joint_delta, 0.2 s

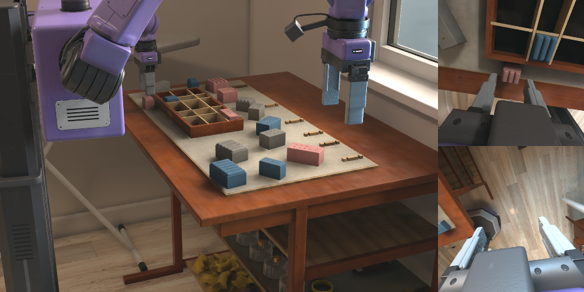R joints 151 0 -42 83 46 -90 -17, 476 -489 318, 0 0 -100, 0 -100 0, 94. L joints 106 131 70 132 -67 -111 48, 247 497 74, 0 0 -100, 17 -99 0, 49. Torso joints 683. Base. Camera 46 -1490 679, 20 91 -37, 98 -21 -1

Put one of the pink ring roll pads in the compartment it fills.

R500500500501500500500500 L506502471494468524486504 B500500500
